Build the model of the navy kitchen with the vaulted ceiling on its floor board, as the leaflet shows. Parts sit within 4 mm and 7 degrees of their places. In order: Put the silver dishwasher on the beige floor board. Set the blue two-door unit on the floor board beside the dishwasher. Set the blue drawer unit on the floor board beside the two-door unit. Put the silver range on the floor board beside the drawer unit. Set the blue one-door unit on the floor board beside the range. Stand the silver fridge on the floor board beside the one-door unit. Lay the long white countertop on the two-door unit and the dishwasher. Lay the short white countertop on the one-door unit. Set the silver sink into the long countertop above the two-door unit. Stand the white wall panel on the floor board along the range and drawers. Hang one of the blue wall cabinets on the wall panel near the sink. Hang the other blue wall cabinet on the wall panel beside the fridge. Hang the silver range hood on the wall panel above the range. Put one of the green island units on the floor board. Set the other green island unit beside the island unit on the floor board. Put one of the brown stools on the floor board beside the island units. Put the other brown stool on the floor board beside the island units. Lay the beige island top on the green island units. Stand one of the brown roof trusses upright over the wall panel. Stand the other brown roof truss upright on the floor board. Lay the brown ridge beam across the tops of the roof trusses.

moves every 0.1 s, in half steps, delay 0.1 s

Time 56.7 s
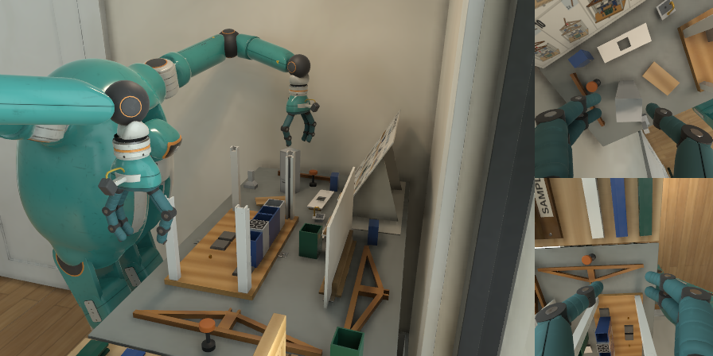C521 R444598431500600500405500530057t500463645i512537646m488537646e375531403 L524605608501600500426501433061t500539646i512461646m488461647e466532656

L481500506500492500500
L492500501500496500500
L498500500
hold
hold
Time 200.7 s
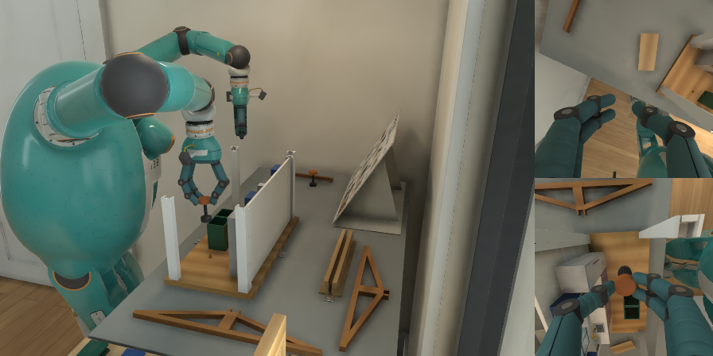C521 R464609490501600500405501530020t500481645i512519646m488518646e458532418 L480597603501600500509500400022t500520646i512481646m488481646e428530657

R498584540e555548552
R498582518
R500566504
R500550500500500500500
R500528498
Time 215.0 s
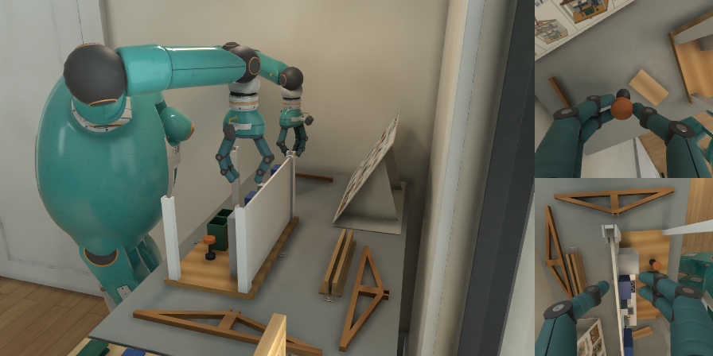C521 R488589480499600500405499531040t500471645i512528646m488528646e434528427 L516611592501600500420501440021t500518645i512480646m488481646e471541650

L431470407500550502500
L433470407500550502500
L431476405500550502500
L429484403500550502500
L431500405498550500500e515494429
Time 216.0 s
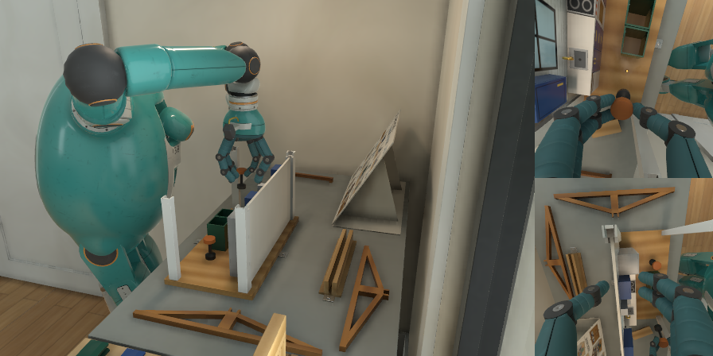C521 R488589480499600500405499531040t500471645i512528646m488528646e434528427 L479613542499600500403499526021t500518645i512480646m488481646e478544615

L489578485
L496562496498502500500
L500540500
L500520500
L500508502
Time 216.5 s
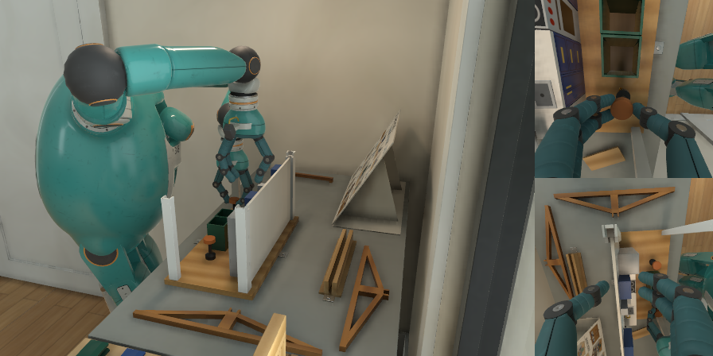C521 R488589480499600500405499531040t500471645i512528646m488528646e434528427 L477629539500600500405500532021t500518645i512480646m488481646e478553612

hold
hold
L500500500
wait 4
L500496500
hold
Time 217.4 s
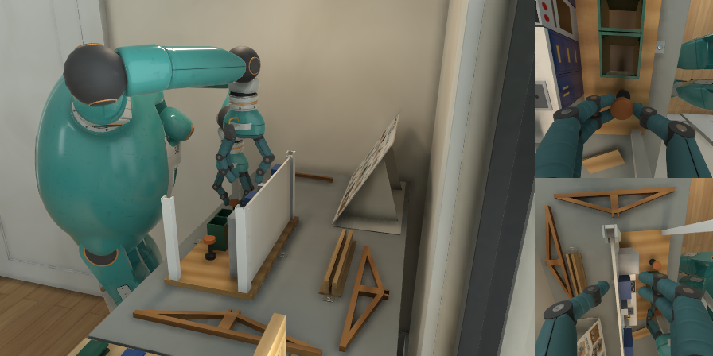C521 R488589480499600500405499531040t500471645i512528646m488528646e434528427 L477630539500600500405500532021t500518645i512480646m488481646e478553612

hold
hold
L500506496498500496500
L501512492497502492500
L501514494t500487496i500512496m500512496
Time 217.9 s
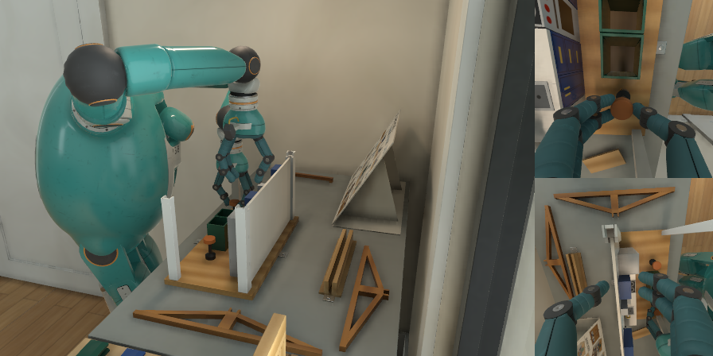C521 R488589480499600500405499531040t500471645i512528646m488528646e434528427 L477631538503600499405503533021t500518645i512480646m488481646e478553612

L500512498
L500514500
L500514500
L500512500
L500510500
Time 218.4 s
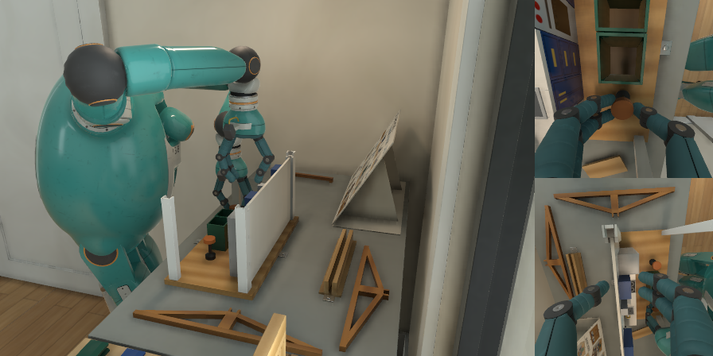C521 R488589480499600500405499531040t500471645i512528646m488528646e434528427 L477634538503600498406504533021t500519645i512481646m488481646e478555611

hold
hold
hold
Lt500493497i500506498m500506498
Lt500500499i500501500m500501500
Lt500502500i500498500m500498500
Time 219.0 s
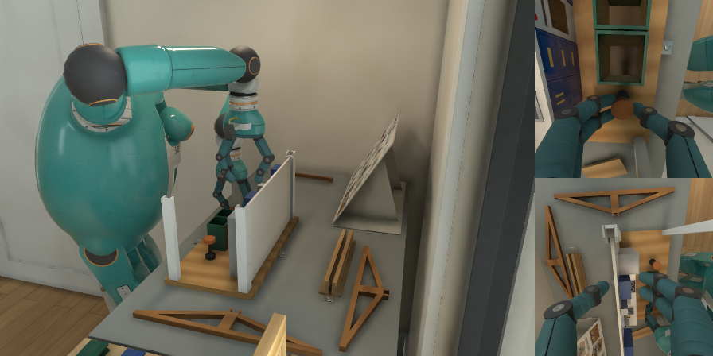C521 R488589480499600500405499531040t500471645i512528646m488528646e434528427 L477635538504600498406504533022t500520645i512481646m488481646e478556611

Lt500502500i500497500m500497500
Lt500503500i500496500m500496500
Lt500508500i500492500m500492500
Lt500516500i500484500m500484500
Lt500520500i500480500m500480500
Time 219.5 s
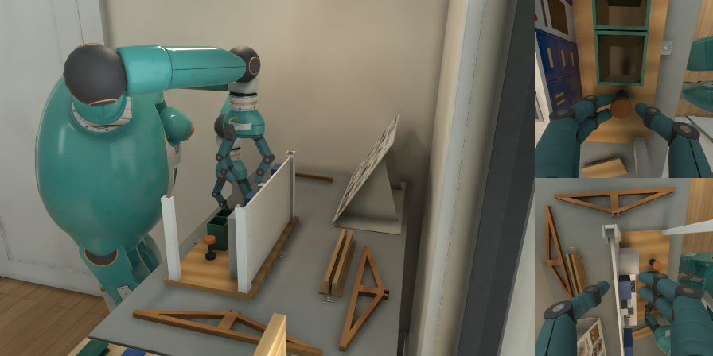C521 R488589480499600500405499531040t500471645i512528646m488528646e434528427 L477635538503600498406504533040t500529646i512472646m488472646e478556611

Li500485500
Lm500491500
hold
hold
L500498500
hold
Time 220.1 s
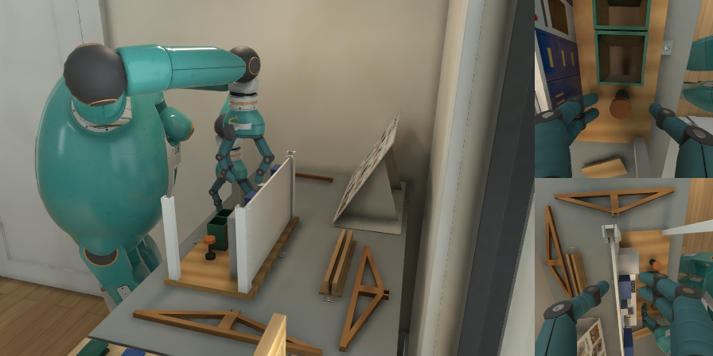C521 R488589480499600500405499531040t500471645i512528646m488528646e434528427 L477635538503600498406504533070t500544645i512457646m488457647e478556611

L500484500
L500464500
L507448509500490500500
L514440523500472500500
L522446538502454500500
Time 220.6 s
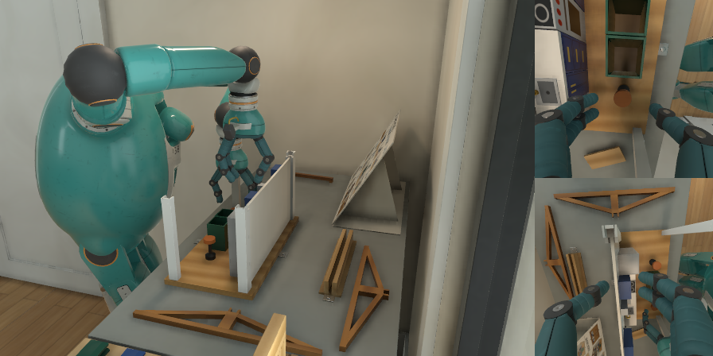C521 R488589480499600501405499531040t500471645i512528646m488528646e434528427 L478625540504600498403504524070t500544645i512457646m488457647e478550614

L531460553502438500500
L534470560502428502500
L534478560500426502500
L534484560500426502500e493480552
L534488560500428502500
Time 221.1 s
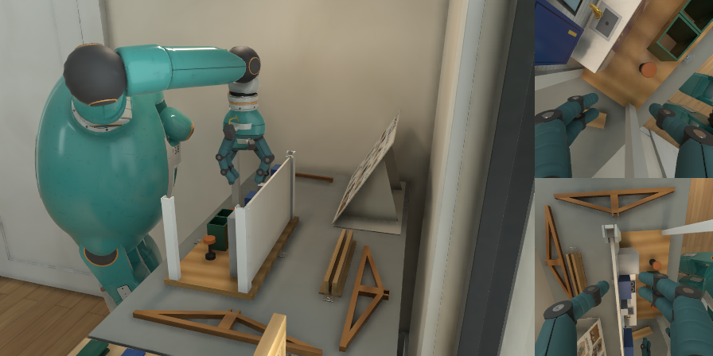C521 R488589480499600501405499531040t500471645i512528646m488528646e434528427 L487616555503600500408503460070t500544645i512457646m488457647e477544628

L534494560502428500500
L534506560502428500500
L534516560500426500500
L534522562500426502500
L534528562500426502500
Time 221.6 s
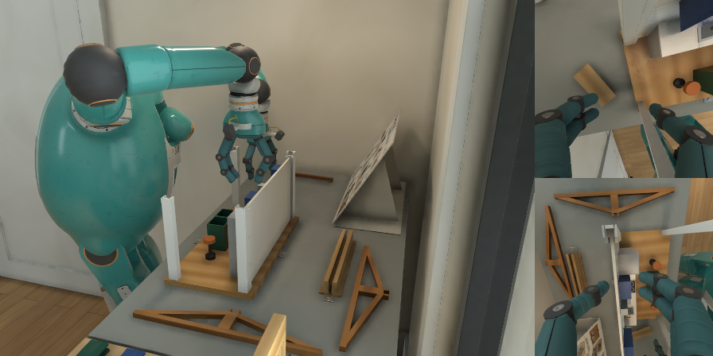C521 R488589480499600501405499531040t500471645i512528646m488528646e434528427 L497618572501600502454502411070t500544645i512457646m488457647e474544641

L534534560500428500500
L531540553500434500500
L528548545500444500500
L519552532500462500500
L509550513500482498500
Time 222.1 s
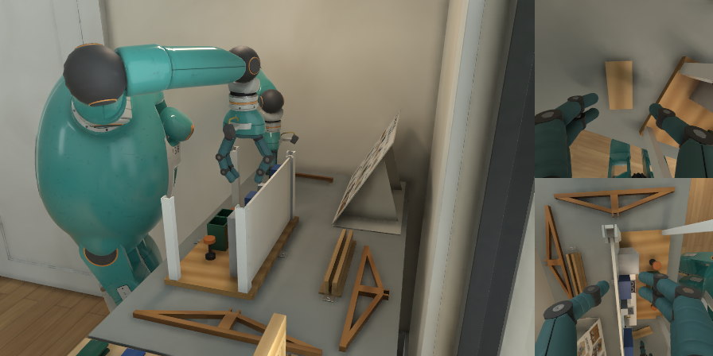C521 R488589480499600500405499531040t500471645i512528646m488528646e434528427 L505630585500600501508501400070t500544645i512457646m488457647e472550649

L500536502
L498520500
L500508500
hold
hold
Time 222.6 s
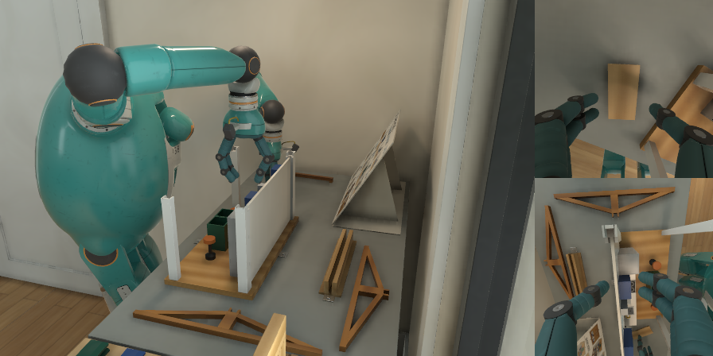C521 R488589480499600500405499531040t500471645i512528646m488528646e434528427 L505635586501600502510501401070t500544645i512457646m488457647e472553648

hold
hold
hold
L500502500
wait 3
L500520500
L500540502
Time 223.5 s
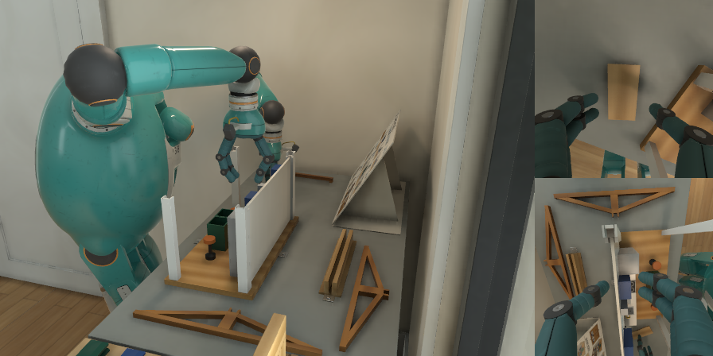C521 R488589480499600500405499531040t500471645i512528646m488528646e434528427 L505636586501600501510501401070t500544645i512457646m488457647e472555648

L500548502498500500500
L502544502e500520496
L500536502
L500526500
hold
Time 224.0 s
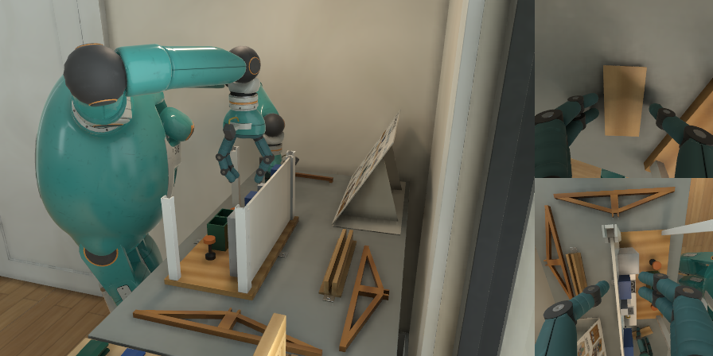C521 R488589480499600500405499531040t500471645i512528646m488528646e434528427 L505647586501600501510501401070t500544645i512457646m488457647e472560647

L500504500
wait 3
Lt500496500i500504500m500504500
Lt500489500i500511500m500511500
Lt500496500i500503500m500503500
Lt500498500i500502500m500502500
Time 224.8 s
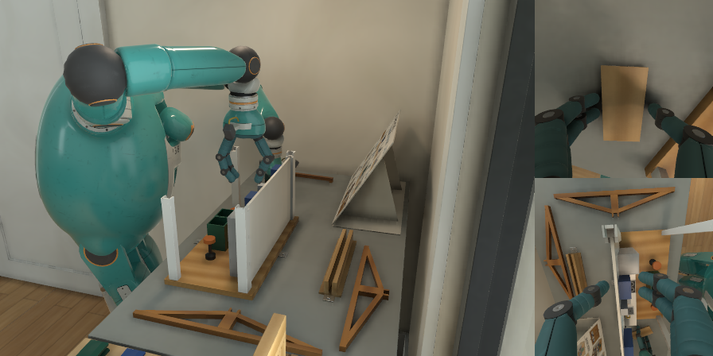C521 R488589480499600500405499531040t500471645i512528646m488528646e434528427 L505648586501600501510501401058t500538646i512463646m488463647e472561647

Lt500499500i500501500m500501500
Lt500494500i500505500m500505500
Lt500497500i500503500m500503500
Lt500499500i500501500m500501500
Lt500495499i500504500m500504500
Lt500489498i500508499m500508499
L500496500t500486497i500510498m500510498
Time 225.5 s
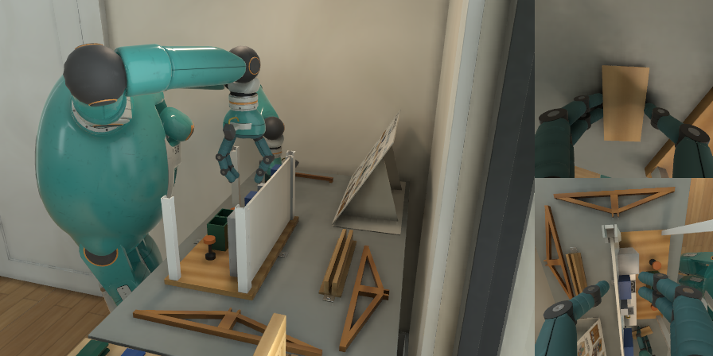C521 R488589480499600500405499531040t500471645i512528646m488528646e434528427 L505648586501600501510501401052t500535645i512465647m488466647e472561647

L500476500
L500448500t500486497i500511498m500511498
L502418500
L500400500
L500386498502498500500
